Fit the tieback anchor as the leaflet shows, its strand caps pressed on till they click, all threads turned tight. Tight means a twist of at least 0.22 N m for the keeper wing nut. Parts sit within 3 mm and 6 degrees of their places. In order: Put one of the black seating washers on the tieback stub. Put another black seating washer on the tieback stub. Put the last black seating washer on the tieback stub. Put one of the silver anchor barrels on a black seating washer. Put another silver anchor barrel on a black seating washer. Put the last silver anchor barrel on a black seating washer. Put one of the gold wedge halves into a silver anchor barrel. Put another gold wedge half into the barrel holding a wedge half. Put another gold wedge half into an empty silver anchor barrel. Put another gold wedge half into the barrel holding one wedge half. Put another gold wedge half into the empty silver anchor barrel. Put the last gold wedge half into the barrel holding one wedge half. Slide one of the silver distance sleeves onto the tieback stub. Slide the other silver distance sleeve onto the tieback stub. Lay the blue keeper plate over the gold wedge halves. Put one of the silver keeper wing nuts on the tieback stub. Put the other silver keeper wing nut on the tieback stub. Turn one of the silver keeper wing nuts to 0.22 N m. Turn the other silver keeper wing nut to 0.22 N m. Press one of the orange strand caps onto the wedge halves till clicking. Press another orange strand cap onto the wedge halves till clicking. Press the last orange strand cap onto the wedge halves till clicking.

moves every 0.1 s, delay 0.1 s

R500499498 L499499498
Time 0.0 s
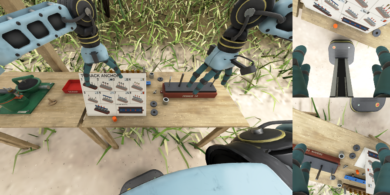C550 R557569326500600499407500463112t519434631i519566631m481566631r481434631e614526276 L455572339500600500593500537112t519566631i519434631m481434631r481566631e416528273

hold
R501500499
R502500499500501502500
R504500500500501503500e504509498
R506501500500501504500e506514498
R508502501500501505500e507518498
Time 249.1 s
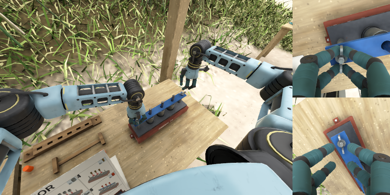C550 R558612366500600500512500401020t519481631i519518631m481518631r481482631e603556304 L487627318500600499597500525000t518507630i519493632m481493630r481507630e424552281

hold
L500499500501503500500
hold
hold
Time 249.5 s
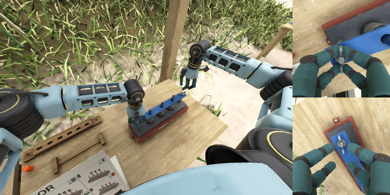C550 R558612366500600500512500401020t519481631i519518631m481518631r481482631e603556304 L487627318500600500598501519000t518507630i519493632m481494630r481508631e424552281

hold
L501498500t500488494i500522488m500519490r500480490
Lt500499500i500500499m500499500r500499500
Lt500502500i500498500m500498500r500502500
L500495500t500504500i500497500m500496500r500504500
L498480500t500510500i500491499m500492499r500509499
L492464501i500491499m500490500r500509500
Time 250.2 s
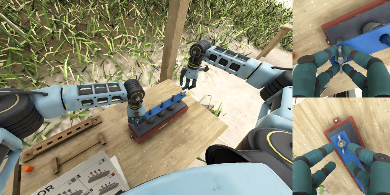C550 R558612366500600500512500401020t519481631i519518631m481518631r481482631e603556304 L487626318500600500598500519006t518510630i519488632m481490631r481511631e424551280

L469462505t500506501i500493499m500493500r500506500
L445469510i500498499
L426478515
L419482517i500501500
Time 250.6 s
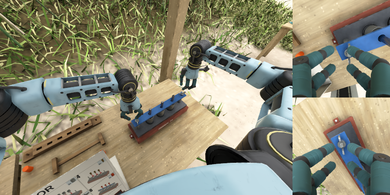C550 R558612366500600500512500401020t519481631i519518631m481518631r481482631e603556304 L476615321500600500598500519020t518518631i519481631m481482631r481518631e412545275

L419483517
L423484516
L434486514
L448489510t500501500e484496487
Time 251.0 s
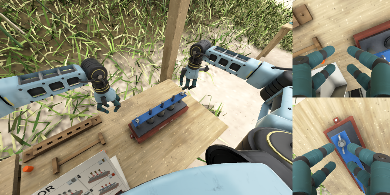C550 R558612366500600500512500401020t519481631i519518631m481518631r481482631e603556304 L450609327501600500598499519020t518518631i519482631m481482631r481518631e400544267

L467493506e492496493
hold
L494499500
hold
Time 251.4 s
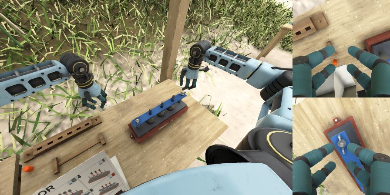C550 R558612366500600500512500401020t519481631i519518631m481518631r481482631e603556304 L439607330500600500598500519021t518518631i519482631m481482631r481518631e398543265

hold
hold
R499479498500490500500t500488500i500512500m500512500r500488500
R499458498500479500500t500477500i500524500m500524500r500476500
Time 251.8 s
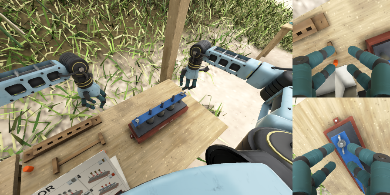C550 R558611366500600500515500401025t519479631i519520631m481520631r481480631e603556304 L438607330500600500598500519021t518519631i519482631m481482631r481518631e397543265

R499437499500469499500t500473500i500529500m500528500r500472500
R498427498500464499500r500479500
R493424494500461499500
R484428488500459500500
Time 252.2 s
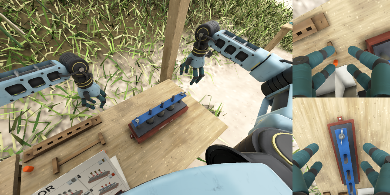C550 R557588366500600500551500414078t519453631i519547632m481547631r481453631e601552306 L438607330500600500598500519021t518519631i519482631m481482631r481518631e397543265

R468451476500459500500
R452478466500459499500
R442504459500459499500
R438519457499459499500
